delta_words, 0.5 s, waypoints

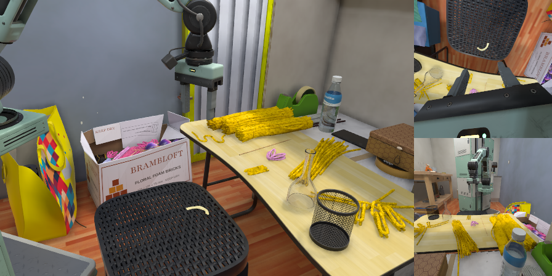R -15 277 737, 0 100 -1, -81 0 58, 65. Camera 956, 1 43 90, 100 -3 0

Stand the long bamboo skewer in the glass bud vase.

R right 85 down 46 away 81 cw 10 close 20
